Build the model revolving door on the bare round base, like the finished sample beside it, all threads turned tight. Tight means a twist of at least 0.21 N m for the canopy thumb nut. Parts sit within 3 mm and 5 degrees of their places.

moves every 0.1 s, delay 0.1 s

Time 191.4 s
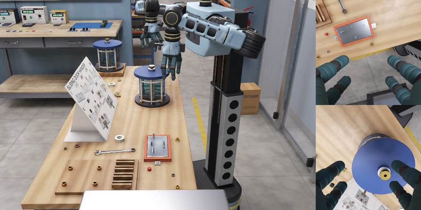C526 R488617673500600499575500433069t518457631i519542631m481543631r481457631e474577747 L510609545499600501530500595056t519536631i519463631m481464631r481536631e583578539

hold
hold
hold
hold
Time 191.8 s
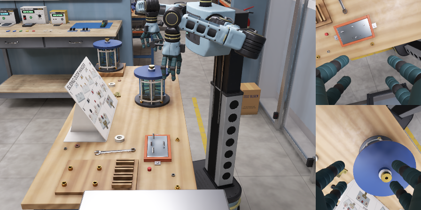C526 R488617674500600500575500433069t518457631i519543631m481543631r481457631e474577748 L510609545499600501530500595056t519536631i519463631m481464631r481536631e583578539

hold
hold
hold
hold
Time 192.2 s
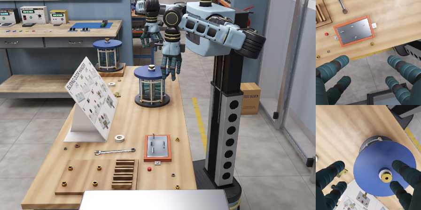C526 R488617674500600500575500433069t518457631i519543631m481543631r481457631e474577748 L510609545499600501530500595056t519536631i519463631m481464631r481536631e583578539

hold
hold
hold
hold
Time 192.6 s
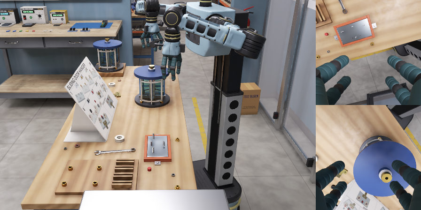C526 R488617674500600500575500433069t518457631i519543631m481543631r481457631e474577748 L510609545499600501530500595056t519536631i519463631m481464631r481536631e583578539

done
